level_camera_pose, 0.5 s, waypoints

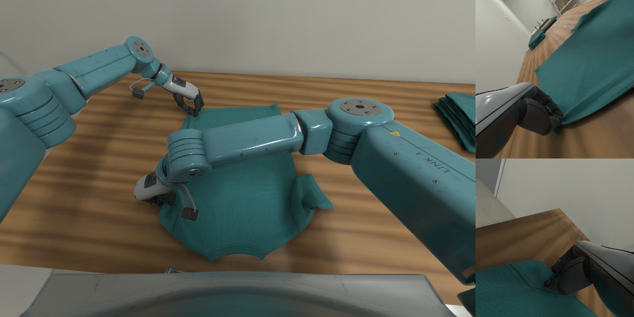R -185 446 148, 0 100 0, -100 0 0, 0, tips 14 35 125, 21 48 125, 8 50 125. L -160 448 469, 0 100 1, -100 0 -9, 0, tips 14 -46 121, 21 -54 125, 2 -54 124. Base. Head 0 58. Camera 463, 0 85 53, 100 0 0
R454612287500600500400500500000t500500500i500500500m500500500 L460612367500600501400500491000t500500500i500500500m500500500 B500500500 E500500

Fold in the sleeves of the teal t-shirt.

R454610287t505539481i497477488m497488494 L460611367500600501400500491000t506474486i498521489m502511495
